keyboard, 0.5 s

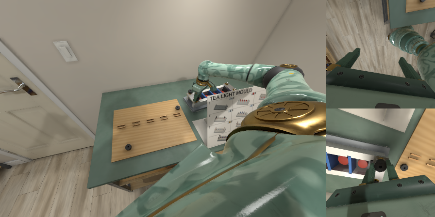R 223 497 529, 0 100 0, -70 0 -72, 31. L -417 269 -9, 0 100 0, 99 0 -13, 110. Base. Head -37 49. Camera 1466, 0 75 66, 100 0 0

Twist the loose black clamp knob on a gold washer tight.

R> d1 r1 e39 x10
